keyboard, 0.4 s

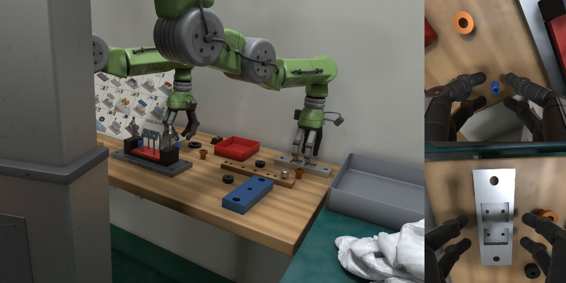R 314 340 946, 0 100 0, -53 0 -85, 70, tips 18 -43 147, 18 43 147, -18 43 147, -18 -43 146. L -84 330 1033, -1 100 1, -88 0 -48, 24, tips 18 20 146, 18 -20 146, -18 -20 146, -18 20 146. Base. Camera 388, 2 32 95, 100 -7 0

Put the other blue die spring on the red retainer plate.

L> f29
